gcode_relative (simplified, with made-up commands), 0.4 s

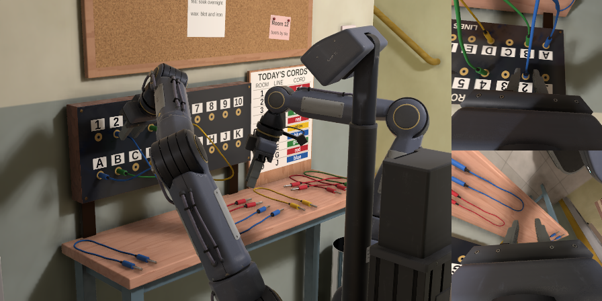R 400 -143 160, 23 22 -95, -75 67 -3, 34. L 612 83 285, 75 -1 -66, 1 100 0, 26. Base. Camera -701 1008 630, 70 -67 -24, -69 -72 0

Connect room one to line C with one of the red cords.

T1 G91 G1 X11.3 Y-32.1 Z-18.9 A0.3 B-4.2 C-15.6 S33.9
T2 G91 G1 X-73.4 Y3.1 Z7.3 A0.2 B0.8 C-11.8 S36.0
